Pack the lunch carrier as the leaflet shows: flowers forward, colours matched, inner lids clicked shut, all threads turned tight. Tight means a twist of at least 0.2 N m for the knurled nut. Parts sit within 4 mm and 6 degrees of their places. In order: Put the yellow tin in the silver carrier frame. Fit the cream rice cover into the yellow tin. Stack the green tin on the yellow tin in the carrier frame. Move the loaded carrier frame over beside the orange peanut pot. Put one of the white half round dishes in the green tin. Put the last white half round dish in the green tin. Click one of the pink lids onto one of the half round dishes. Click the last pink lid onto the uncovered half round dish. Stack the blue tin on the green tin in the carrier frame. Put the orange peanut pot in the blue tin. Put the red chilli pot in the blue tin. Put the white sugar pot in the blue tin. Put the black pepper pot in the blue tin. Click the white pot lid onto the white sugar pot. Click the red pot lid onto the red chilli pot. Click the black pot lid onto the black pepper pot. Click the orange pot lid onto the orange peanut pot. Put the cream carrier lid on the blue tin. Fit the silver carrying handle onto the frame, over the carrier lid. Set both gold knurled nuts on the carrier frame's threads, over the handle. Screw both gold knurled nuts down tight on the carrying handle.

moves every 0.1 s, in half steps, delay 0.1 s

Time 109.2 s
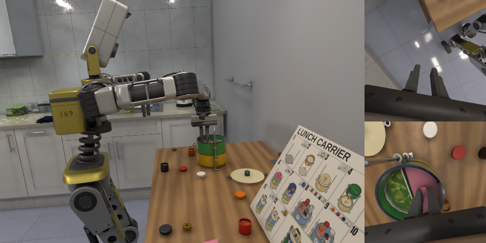C513 R516592532500600500400500491011e497520465 L442575614500600499439500421023e376527643

R498502499
hold
hold
hold
R500504500500500500515
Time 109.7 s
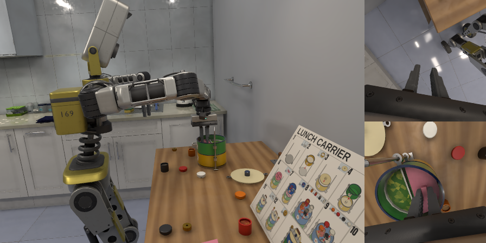C513 R516592532500600500400500491011e497520465 L442575615500600499439500421023e376527643

hold
hold
R500498500
R500496500
